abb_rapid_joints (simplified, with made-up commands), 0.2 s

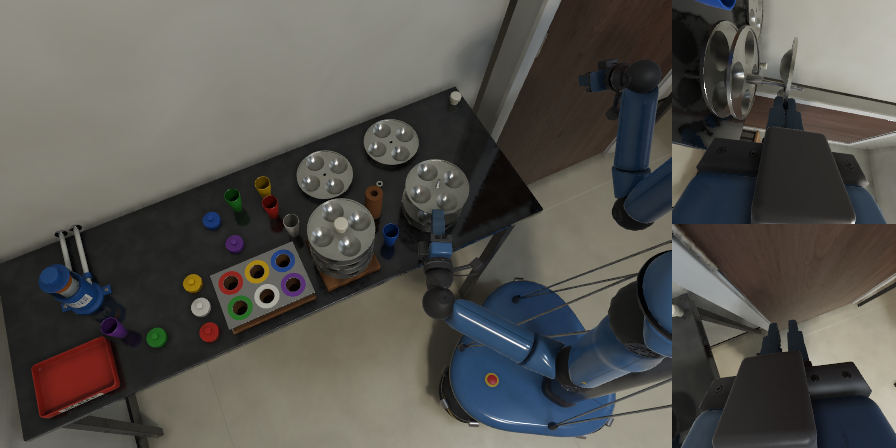R joints 46 -4 143 0 -99 -4, 354 -498 161, 45 -46 -76, -67 -74 5, 14. L joints 10 -12 112 83 -69 12, 476 73 129, 53 -85 -4, 2 -4 100, 5. Torso joints 678. Base. Camera 333 639 1234, 27 -33 -90, -81 -59 -3
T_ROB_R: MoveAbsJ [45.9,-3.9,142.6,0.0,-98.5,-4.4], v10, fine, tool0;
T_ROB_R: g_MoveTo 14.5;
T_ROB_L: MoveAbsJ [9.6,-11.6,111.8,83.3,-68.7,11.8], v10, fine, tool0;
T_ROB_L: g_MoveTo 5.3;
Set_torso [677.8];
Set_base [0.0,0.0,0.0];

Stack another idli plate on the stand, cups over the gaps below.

T_ROB_L: MoveAbsJ [9.6,-11.7,107.5,85.2,-68.2,7.1], v150, fine, tool0;
T_ROB_L: g_MoveTo 0.0;
Set_base [0.1,-0.1,0.0];
